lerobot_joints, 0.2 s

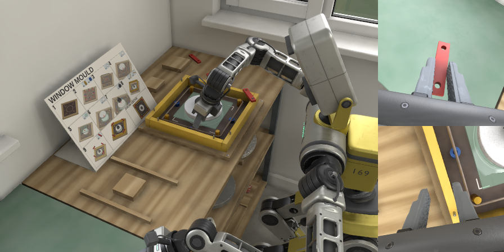R joints 107 16 -86 96 -92 99 93, 459 -28 904, 32 -9 -94, -26 -96 1, 35. L joints 117 100 -103 107 -119 55 35, 466 560 912, 79 29 -55, 35 -94 0, 19. Torso joints 219. Base. Camera 162 992 1773, 24 -73 -64, -95 -30 -2
{"right_j1.pos": 107.1, "right_j2.pos": 16.4, "right_j3.pos": -86.1, "right_j4.pos": 95.7, "right_j5.pos": -92.3, "right_j6.pos": 98.8, "right_j7.pos": 93.3, "right_grip.pos": 31, "left_j1.pos": 116.8, "left_j2.pos": 99.9, "left_j3.pos": -102.7, "left_j4.pos": 107.4, "left_j5.pos": -119.5, "left_j6.pos": 54.7, "left_j7.pos": 34.7, "left_grip.pos": 17, "t1.pos": 219.3, "forward.pos": 0.0, "left.pos": 0.0, "turn_left.pos": 0.0}

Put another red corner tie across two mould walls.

{"right_j1.pos": 112.8, "right_j2.pos": 18.7, "right_j3.pos": -86.6, "right_j4.pos": 93.8, "right_j5.pos": -88.7, "right_j6.pos": 100.3, "right_j7.pos": 90.3, "right_grip.pos": 32, "left_j1.pos": 116.0, "left_j2.pos": 96.8, "left_j3.pos": -103.2, "left_j4.pos": 112.0, "left_j5.pos": -121.4, "left_j6.pos": 55.5, "left_j7.pos": 40.1, "left_grip.pos": 9, "t1.pos": 218.8, "forward.pos": 0.0, "left.pos": 0.0, "turn_left.pos": 0.0}
